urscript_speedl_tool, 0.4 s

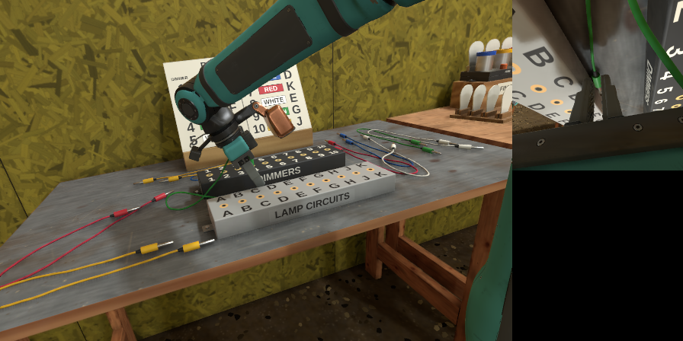R -25 260 600, 42 90 9, -22 0 98, 11. Camera 312, -4 36 93, 99 11 0

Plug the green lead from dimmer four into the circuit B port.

speedl(in_tool([0.025, -0.001, 0.037, 0.02, -0.07, 0.01]), a=5)
rq_move(230)
